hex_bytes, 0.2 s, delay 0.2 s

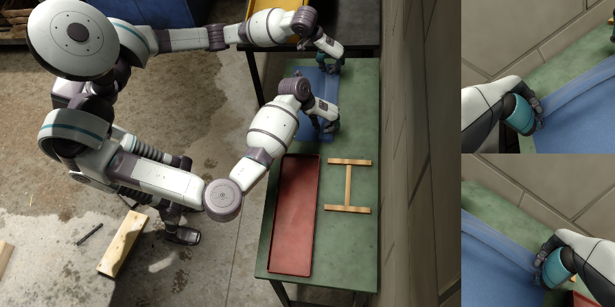R 67 1333 865, -14 99 1, 97 14 -22, 13, tips 21 41 153, 30 74 154, 6 74 154. L 119 1333 1136, -14 99 3, -97 -14 20, 10, tips 21 -43 153, 30 -73 154, 6 -73 155. Base. Camera 2190, -18 85 50, 98 21 0

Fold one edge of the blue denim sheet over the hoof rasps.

7FB7508347EF8027E8CF48007DD7FF8008278068008117FE8018AE82A800800800D927FF8107FF8008008008007E5801800800800
